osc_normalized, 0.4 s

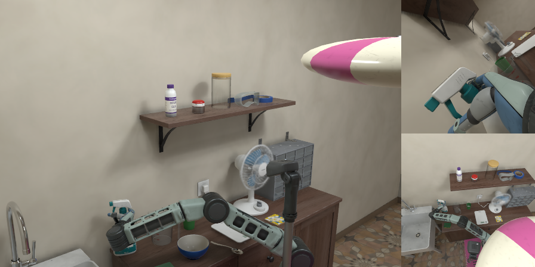R 824 517 1010, 100 -2 0, -2 -100 1, 81, tips 12 -11 103, 17 88 104, 3 90 105, -11 90 102, -24 88 86. Camera -621 1254 1799, 74 -62 -25, -65 -76 0

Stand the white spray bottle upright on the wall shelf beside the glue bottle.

[-0.021, -0.013, -0.038, 0.007, 0.022, 0.083, -1.00, 0.000, 0.000, 0.000, 0.000, 0.000, 0.000, 0.000, 0.000, 0.000, 0.000, 0.000, 0.000, 0.000, 0.000, 0.000]
